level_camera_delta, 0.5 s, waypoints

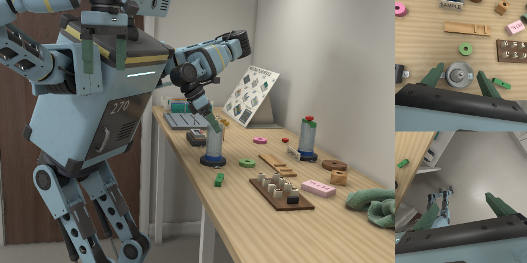R -207 102 977, 0 100 0, -42 0 -91, 110. L 82 328 1404, 58 81 4, 5 1 -100, 78. Base. Camera 461, 1 24 97, 100 -5 0

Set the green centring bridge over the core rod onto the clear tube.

R500500500500500500500 L503443438500506516518 B500500500
